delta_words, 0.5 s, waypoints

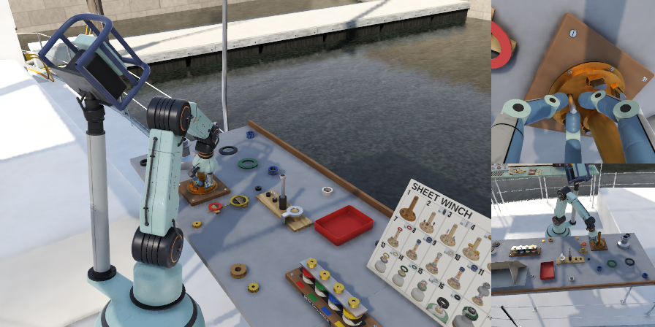R -206 885 1448, -13 97 22, -49 -25 84, 15, tips 0 -15 146, 14 8 146, -13 8 146. Base. Camera 941, -2 49 87, 100 5 0

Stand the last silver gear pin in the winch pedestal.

R right 30 up 26 near 25 tipnear 2 cw 4 open 19t500490500i508504500m492505500 B500500500
